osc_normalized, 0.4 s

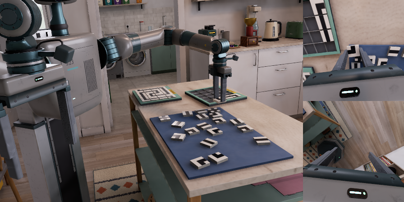R 397 -450 259, 0 0 -100, 0 -100 0, 128. L 501 546 69, 0 0 -100, 75 -66 0, 47. Base. Camera 817 -776 509, -45 84 -31, 89 45 -7

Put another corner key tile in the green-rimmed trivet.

[-0.001, 0.002, 0.001, 0.000, 0.000, 0.000, -1.00, -0.262, 0.354, -0.063, 0.000, -0.011, -0.028, 0.42, 0.000, 0.000, 0.000]
